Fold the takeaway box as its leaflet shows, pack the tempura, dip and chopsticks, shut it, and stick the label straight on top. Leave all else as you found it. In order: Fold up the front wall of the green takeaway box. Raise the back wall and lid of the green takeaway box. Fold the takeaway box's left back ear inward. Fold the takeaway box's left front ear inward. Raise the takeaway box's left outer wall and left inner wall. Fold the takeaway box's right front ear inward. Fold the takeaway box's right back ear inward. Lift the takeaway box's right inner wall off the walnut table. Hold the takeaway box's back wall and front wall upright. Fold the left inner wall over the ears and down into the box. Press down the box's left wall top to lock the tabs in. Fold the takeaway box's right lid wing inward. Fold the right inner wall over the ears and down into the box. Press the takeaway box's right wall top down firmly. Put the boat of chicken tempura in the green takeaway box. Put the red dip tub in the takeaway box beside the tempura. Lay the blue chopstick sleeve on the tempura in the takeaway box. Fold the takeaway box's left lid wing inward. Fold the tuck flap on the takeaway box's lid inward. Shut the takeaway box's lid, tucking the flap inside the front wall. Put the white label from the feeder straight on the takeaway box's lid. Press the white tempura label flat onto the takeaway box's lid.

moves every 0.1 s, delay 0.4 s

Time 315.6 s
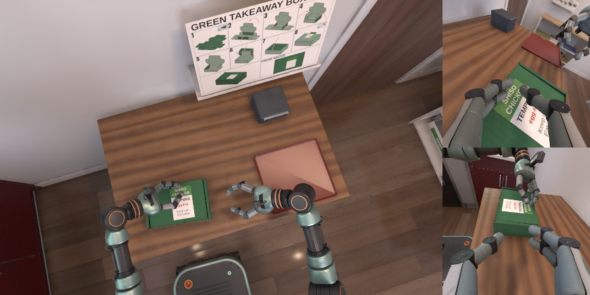C577 R508750262415553498483476596040t500471646i512528647m488528647e579740190 L460760270575554538558473423015t500514646i512487647m488477649e431742171

Lm500499500
Lm500498501
L499504497m500497501
Lm500496501
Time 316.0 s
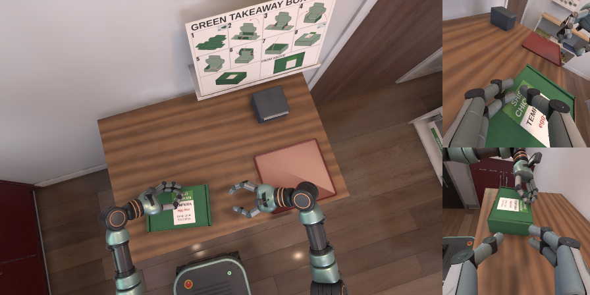C577 R511750263415553497484480597040t500471646i512528647m488528647e580739190 L460762270576554537558472423007t500514646i512487647m488493645e431743171

Lm500495502
Lm500494502
L499504498m500494502
Lm500493503
Lm500492503
Lm500491503
Lm500490503
Lm500489503
hold
L499499499500500500500m500488504
L499497499m500487504
L499496498499500500500
L500495490499501498500
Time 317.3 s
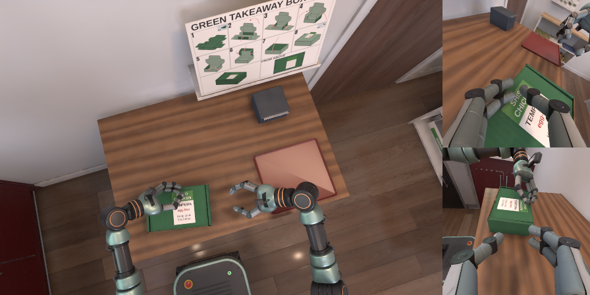C577 R511750263415553497484480597040t500471646i512528647m488528647e580739190 L460762269576554537558472423008t500514646i512487647m488491645e431743171

L503495482500503496500
L504498479501503495500m500503500
L503502481501503495500m500507499
L502506487m500508498
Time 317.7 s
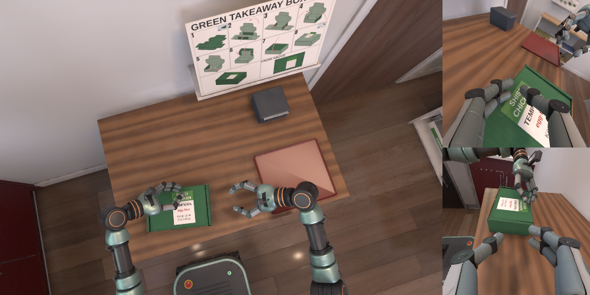C577 R511750263415553497484480597040t500471646i512528647m488528647e580739190 L460761269576554536557471424012t500514646i512487647m488482648e432743171

L501507493
L501507496
L500505497m500501500
hold
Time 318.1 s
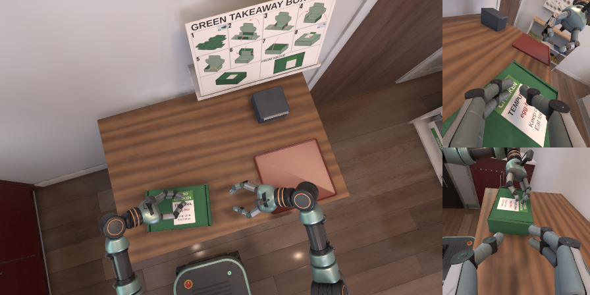C577 R511749263415553497484480597040t500471646i512528647m488528647e580739190 L462761261581549534552468421012t500514646i512487647m488483648e432746165

hold
Lm500498501
hold
Lm500497501
hold
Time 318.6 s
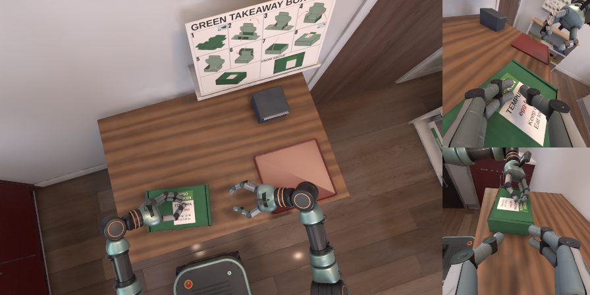C577 R511750263415553497484480597040t500471646i512528647m488528647e580739190 L462762260581548534552469421009t500514646i512487647m488489646e432747164

Lm500496501
hold
hold
Lm500496502
Lm500495502
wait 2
R482503494496504499500t500502500i500499500m500499500 Lm500495502
R464507488492507498500t500506498i500496499m500496499
R457509486490509497500t500504500i500496500m500497500
R457509486490510497500t500504499i500496499m500497499 Lm500494503
R459509487490509498500t500509498i500493498m500494499
R462509488491508498500t500502500i500498500m500499500
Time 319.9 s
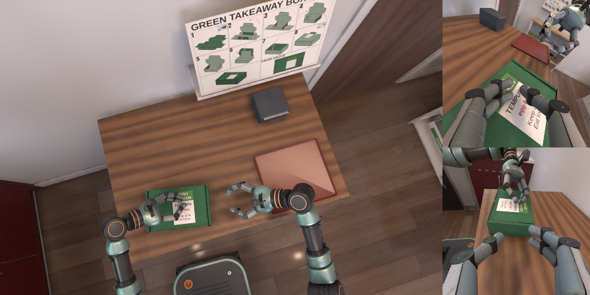C577 R506751261416554498487484598039t500472646i512528647m488528647e578740190 L462762260581548534552469421009t500514646i512487647m488488646e432747164

R468510490493507498500t500506498i500495499m500495499 Lm500493502
R475511492495505498500t500496501i500501501m500501501
R484512495497502499500 L500505498499500500500
R490512497
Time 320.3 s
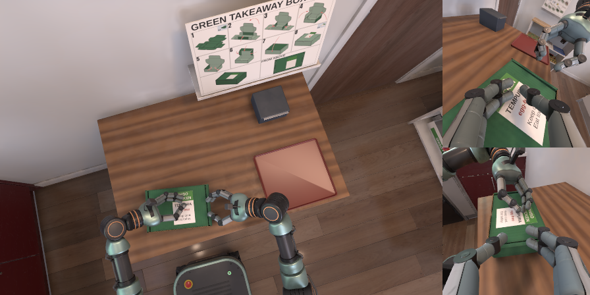C577 R488755256418557501500499600026t500479644i512522646m488523646e560749185 L462762260581548534552469421009t500514646i512487647m488488647e432747164

R495507499t500498501 Lm500493502
Ri500501500
hold
Lm500492502
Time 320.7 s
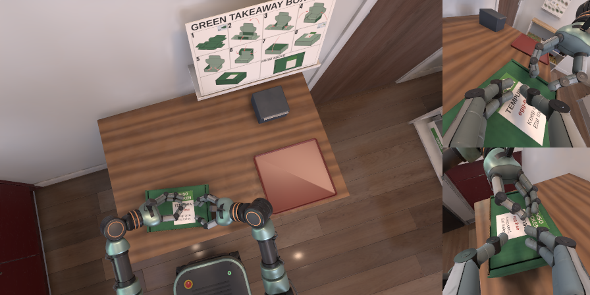C577 R478760253419558502506506600028t500477645i512522646m488523646e547752180 L462762260581547534552469420009t500514646i512487647m488488646e432747164

hold
hold
R500499499
R500499498
Lm500492503
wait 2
R500500500
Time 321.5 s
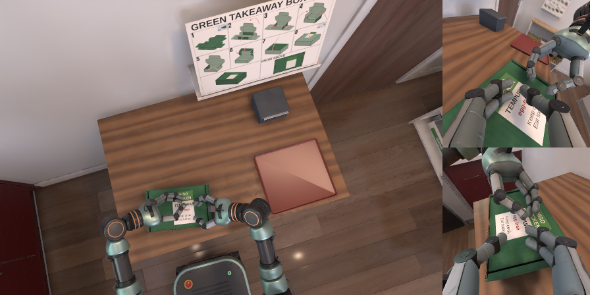C577 R478762253419558502506505600030t500476645i512523646m488523647e545753180 L462762260581547534552469420010t500514646i512487647m488488646e432747164

R500502500
R500504500 Lm500491503
R500505499
R500505499
R500506499
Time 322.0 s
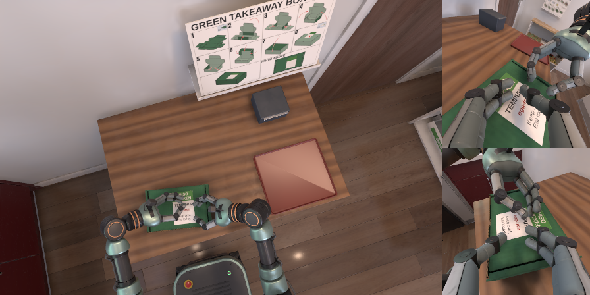C577 R478762253419558502506505600030t500476645i512523646m488523647e545753179 L462762260581547534552469420010t500514646i512487647m488487646e432747164

hold
hold
L500500500499500500500
hold
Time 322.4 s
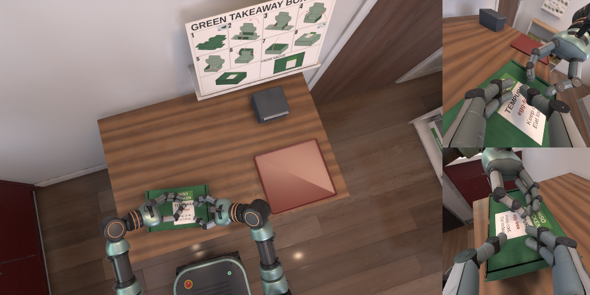C577 R478763253418558502506504600029t500476645i512523646m488523646e545753179 L462762260581547534552469420010t500514646i512487647m488487647e432747164

Rm500501502 L499499500
Rm500502502 L499497500m500494502
L500495500m500495501
R500504498 L500494500m500498500
Rm500503502 Lm500504499
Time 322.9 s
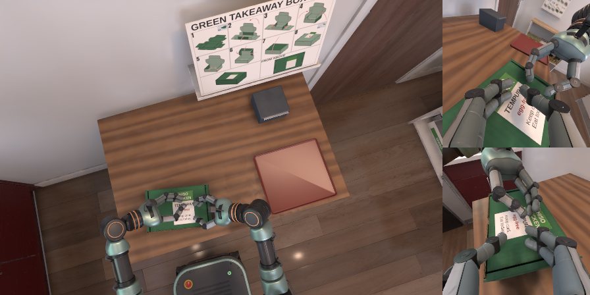C577 R478763253418558503506504600029t500476645i512523646m488522645e545753179 L462761260581547534552468421011t500514646i512487647m488485648e432747164

Rm500503502 Lm500506498
Lm500506498
Rm500504502
hold
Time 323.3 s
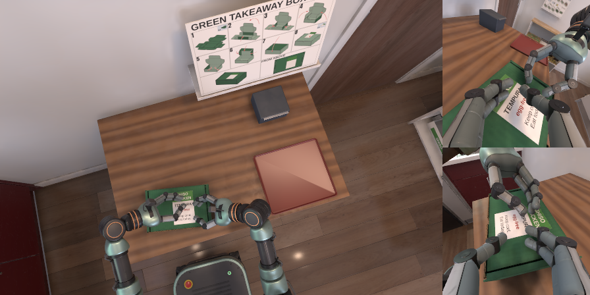C577 R478763253418558502506504600029t500476645i512523646m488522646e546753179 L462760260581548534552468421013t500514646i512487647m488480649e432747164

hold
Rm500504502 Lm500501500
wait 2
Rm500505502 L500499497504504501500
L501499493509509502500
L501499491511510502500
L501500491510510501500
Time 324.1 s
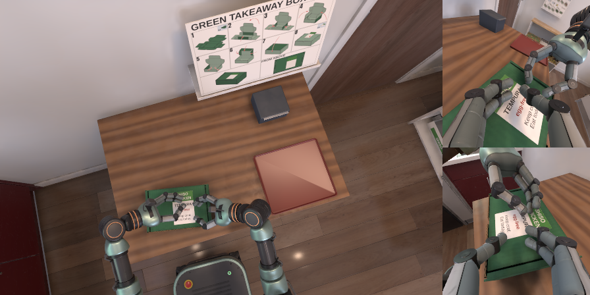C577 R478762253419558502506504600029t500476645i512523646m488522647e546753179 L462760260581548534552468421010t500514646i512487647m488487647e432747164

L501501492509509501500
Rm500505502 L501503492507507501500
L501506493505504501500
Rm500506501 L501507494
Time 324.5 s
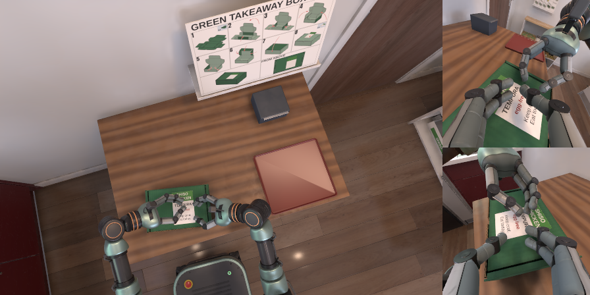C577 R478762253419558502506504600029t500476645i512523646m488522647e546753179 L463759258583546531544478413010t500514646i512487647m488487647e431747164

L501505496501501500500
hold
Rm500506502
hold
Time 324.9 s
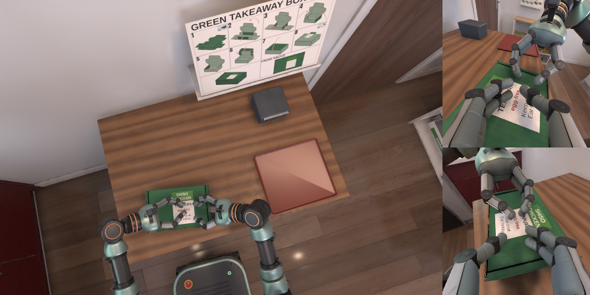C577 R478762253419558502506504600029t500476645i512523646m488522647e546753179 L463761254585544527535488407010t500514646i512487647m488487647e431748162

L500500500
L500501500
L499503500
L499504499
L500505499
hold
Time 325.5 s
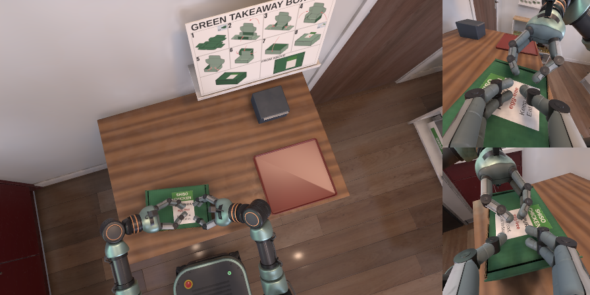C577 R478762253419558502506504600029t500476645i512523646m488523646e546753179 L463762254586544527534489407010t500514646i512487647m488487647e431748161

L500504499
Lm500498501
hold
hold
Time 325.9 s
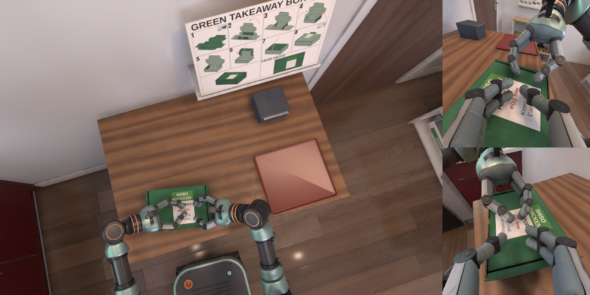C577 R478762253419558502506504600030t500476645i512523646m488523646e546753179 L463762254586543527534490407009t500514646i512487647m488488646e431748161

L500498499499499500500m500497501
Rm500506503 L500496499498499500500
L500492499498498500500
L500491498m500501500
L501494489m500501500
Rm500507502 L502497480
L503501478499500500500
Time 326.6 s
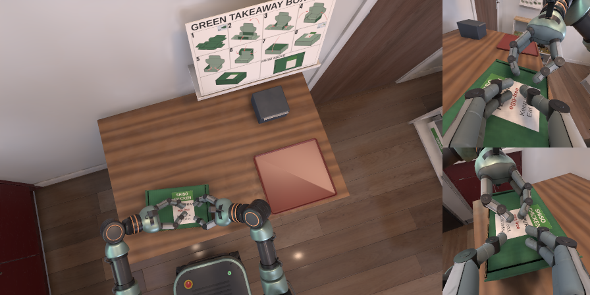C577 R478762253419558502506504600029t500476645i512523646m488522646e546753179 L464762254585544527536488407010t500514646i512487647m488486647e431748161

L502504482
Rm500507502 L501507488500500500500
L500509493
L500506497
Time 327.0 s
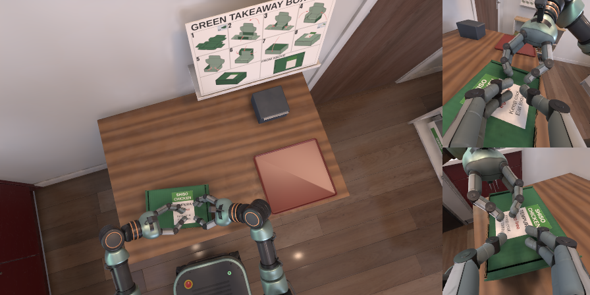C577 R478762253419558502506504600029t500476645i512523646m488522647e546753179 L464759248585544528537488408010t500514646i512487647m488487647e433750157

hold
hold
hold
hold
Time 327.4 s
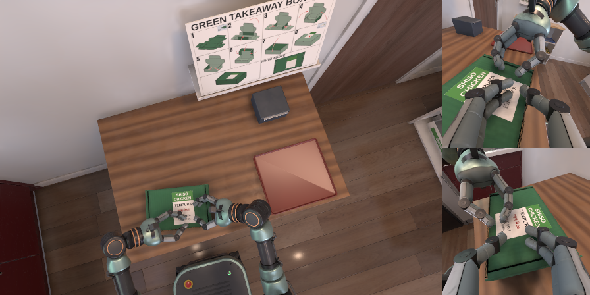C577 R478762253419558502506504600029t500476645i512523646m488523647e546753179 L465763244585545528537488408010t500514646i512487647m488487647e434752152

Rm500507501 L500502500
hold
L500503499
Rm500507502 L500503499
hold
hold
L500504499m500499500
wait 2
L500495499
L500490499
L500486500
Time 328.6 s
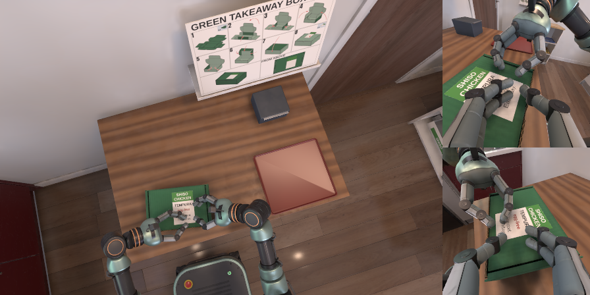C577 R478762253419558502506504600030t500476645i512523646m488523646e545753179 L465763244585544528537488408010t500514646i512487647m488488646e434752152

Rm500507503 L500486500
L500490500
hold
hold
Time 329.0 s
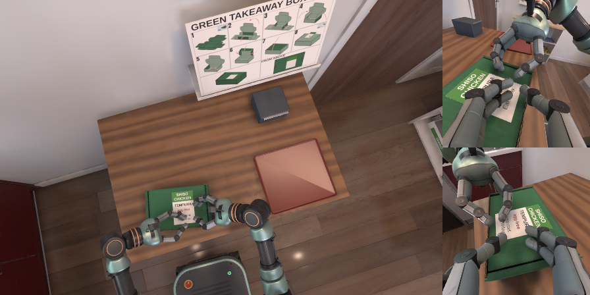C577 R478762253418558502506504600030t500476645i512523646m488523646e545753179 L465760244585545528537488408010t500514646i512487647m488487646e435752152

hold
R500498499 L483490498501501500500t500508500i500492500m500492501
R500491499 L466481496502502500500t500516500i500484500m500484501
R498486500 L455479494502502500500t500524500i500476500m500477500
R501482499t500496500i500504500m500501498 L453482492502502501500t500524500i500476500m500476500
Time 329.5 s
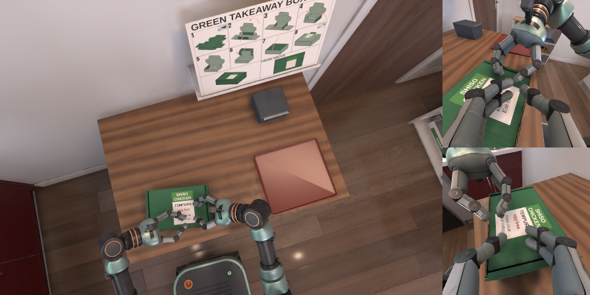C577 R478762253419558502506504600029t500476645i512523646m488523647e546753179 L465757244585545528537488408010t500514646i512487647m488487646e435751153

R516479499502500502500t500487500i500513500m500507498 L452486491502501502500m500483499
R533477501503500504500t500480500i500520500m500514498 L452489491502501503500i500490499
R542479503503499505500 L451490491502501503500
R544482504503498504500 L451490492502501503500
